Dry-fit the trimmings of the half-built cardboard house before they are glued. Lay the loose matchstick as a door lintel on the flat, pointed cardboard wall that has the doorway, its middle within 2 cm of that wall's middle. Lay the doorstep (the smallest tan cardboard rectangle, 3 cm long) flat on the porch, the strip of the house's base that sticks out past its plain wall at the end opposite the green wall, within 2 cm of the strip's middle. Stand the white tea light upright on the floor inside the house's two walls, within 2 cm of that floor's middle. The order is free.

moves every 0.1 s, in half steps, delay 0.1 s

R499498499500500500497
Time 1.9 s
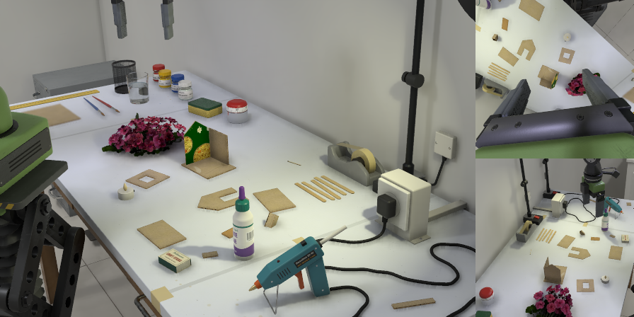C524 R446578588500600500403500525094e393495558

R501502490501504499500
R507510479501510499487
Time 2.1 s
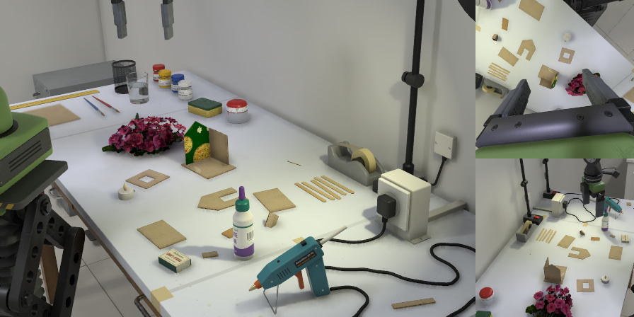C524 R446578588500600500403500525094e393495558

R518524456504522496500
R528538432507534493488
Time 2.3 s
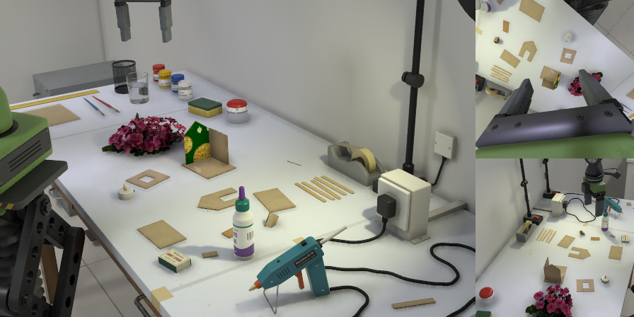C524 R447579585501600501404501529081e393495557

R537550412508542492500
R540556404508548492489
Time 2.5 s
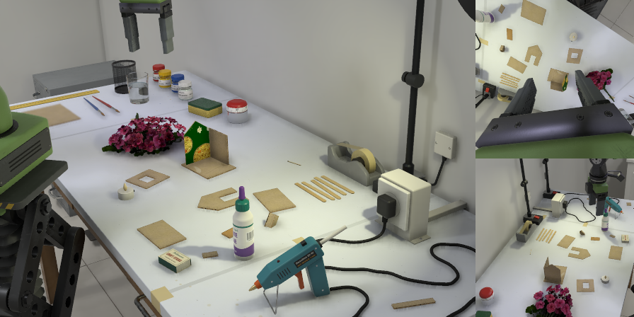C524 R450584577504600503409502542071e394495555

R541558400510550490500
R541558400508550489489
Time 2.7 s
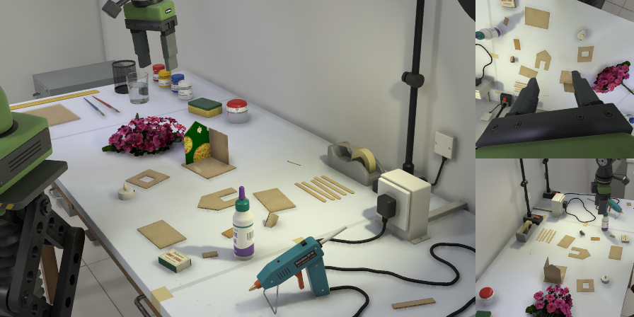C524 R455591567508600505419503558060e397495553

R541558400508550489500
R541558400510550490489
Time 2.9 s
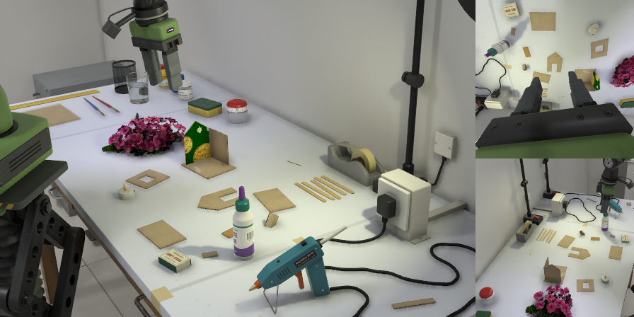C524 R459597557513599507431504572049e401497550

R541558400510550490500
R542558401508550489494
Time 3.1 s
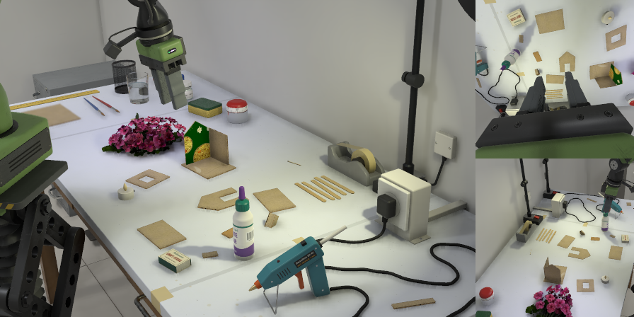C524 R463602549516598508441503581038e407499547

R541556402508546489500
R540554407507540490500
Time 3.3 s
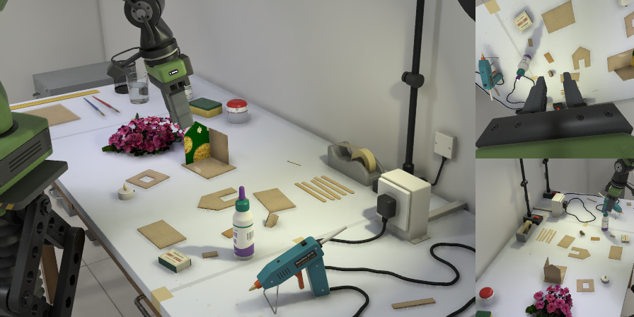C524 R468610536522597507461502592032e413503543

R534546418506528494500
R527536434503514497500
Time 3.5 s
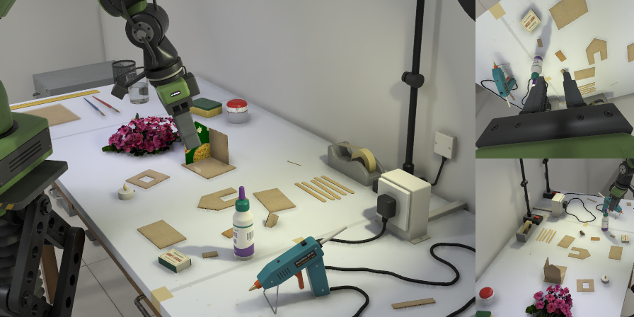C524 R473616526526596507474500597032e419507538

R520524452500506497500
R511514469
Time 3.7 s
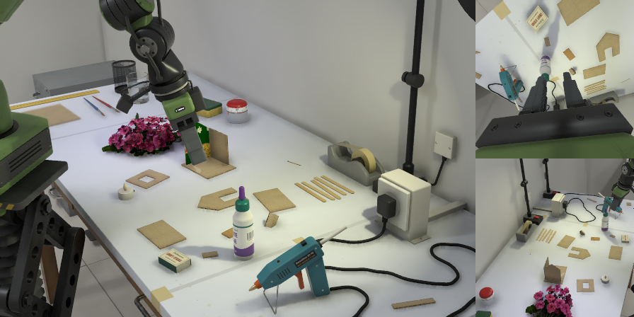C524 R475620520527596506478500598032e423512534

R506506486
R501500496500500500500
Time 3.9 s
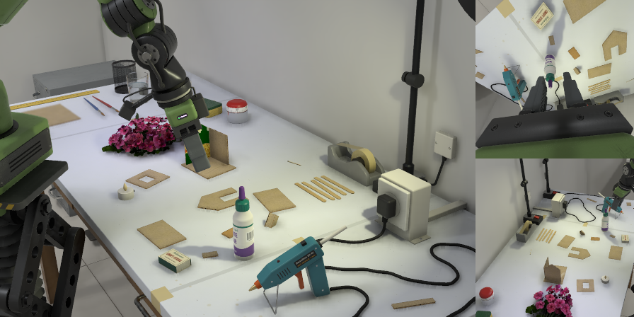C524 R476621517527596506479500598032e425514532

hold
hold
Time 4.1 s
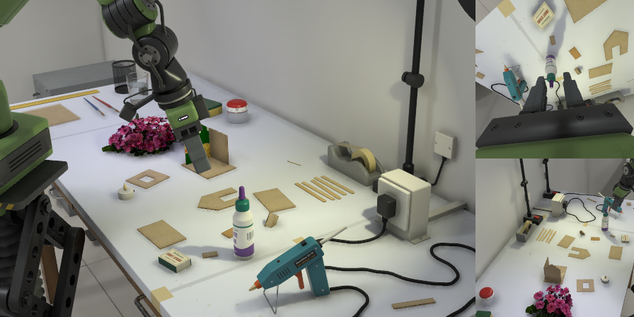C524 R477621517527596506479500598032e425514531

hold
R497498500
hold
R497506500e499506496
R499518501e499520496
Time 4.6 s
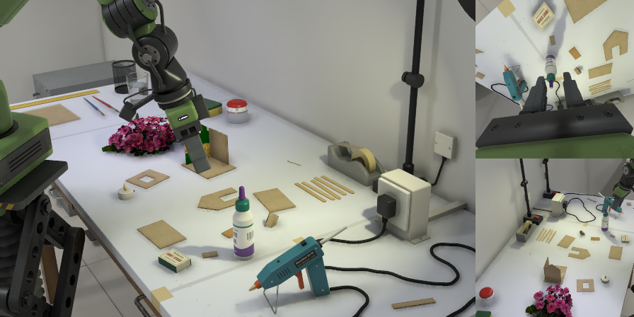C524 R477621517527596506479500598032e425514531

R499532501e499534499
R499540499e500544500
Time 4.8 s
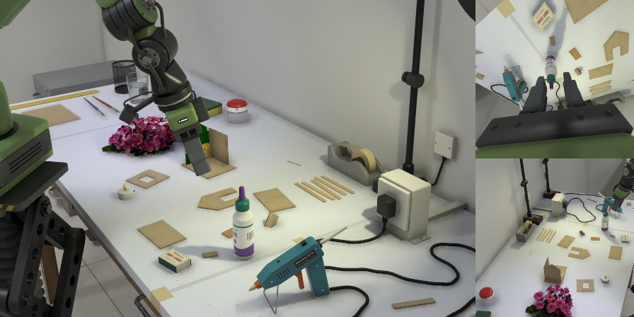C524 R477622517527596506479500598032e425516531

R499548499e504550499
R500548500e504548499
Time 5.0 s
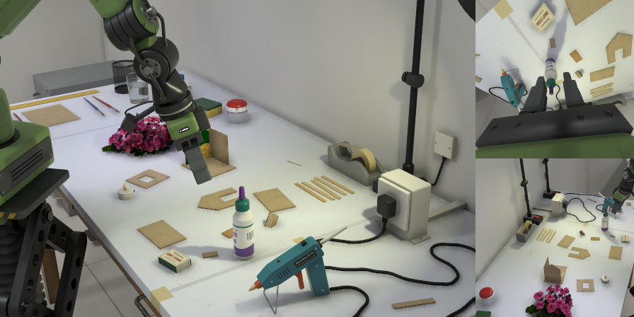C524 R477628517527596506479500598032e425521531

R499544501e503544500
R497536500e499538501
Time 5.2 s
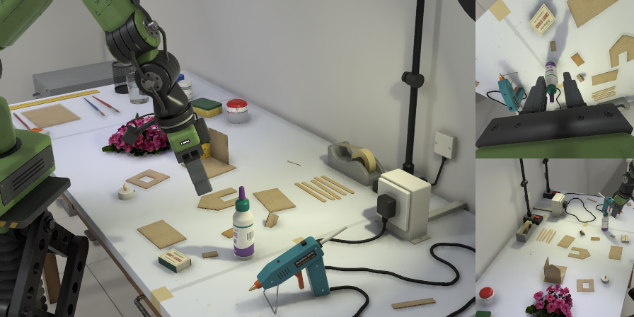C524 R477633517527596506479500598032e426526531

R497536500e499538501
R499538501e500540500
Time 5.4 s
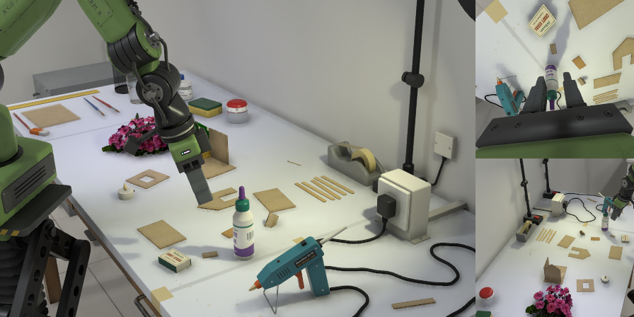C524 R477638517527596506479500598032e426530531

R499536501e499540499
R500538500e499540499
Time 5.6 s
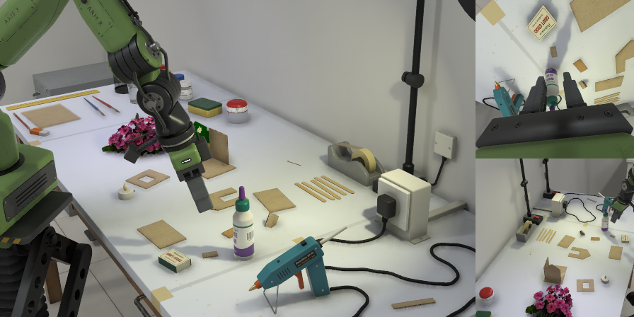C524 R477642517527596506479500598032e426534531

R499538499e500542500
R497540500e500542500
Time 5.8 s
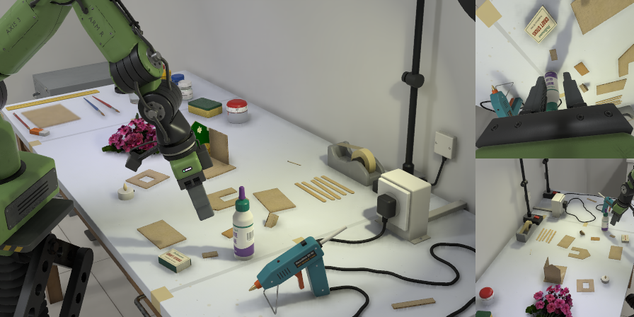C524 R477645517527596506479500598032e426539531

R497538500e499540501
R499538501e499542501
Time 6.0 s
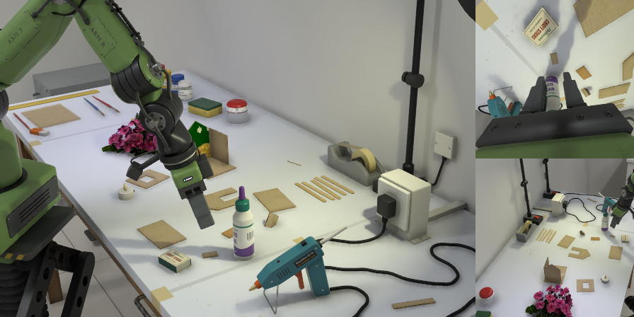C524 R477651517527596506479500598032e426543531

R500536500e497540500
R499530501e494536500
